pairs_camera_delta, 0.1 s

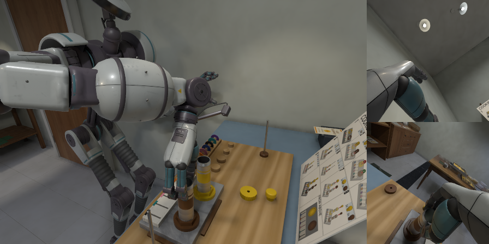R 4 172 555, 6 92 39, -43 38 -82, 37, tips 21 28 153, 34 86 154, 9 85 154. L 160 -170 1094, 87 17 -47, 8 88 48, 119, tips 21 14 152, 30 -130 154, 6 -130 154. Base. Camera 543, -5 -91 -40

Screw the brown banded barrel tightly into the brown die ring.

R: position x=+0 y=+0 z=+0 rotation rx=+0.0 ry=-0.4 rz=-0.2 grip=+1 thumb thumb_x=+0 thumb_y=+0 thumb_z=+0 index index_x=+0 index_y=+0 index_z=+0 middle middle_x=+0 middle_y=+0 middle_z=+0 | L: position x=+0 y=+0 z=+0 thumb thumb_x=+0 thumb_y=+0 thumb_z=+0 index index_x=+0 index_y=+0 index_z=+0 middle middle_x=+0 middle_y=+0 middle_z=+0 | base forward=+0 left=+0 turn_left=+0.0
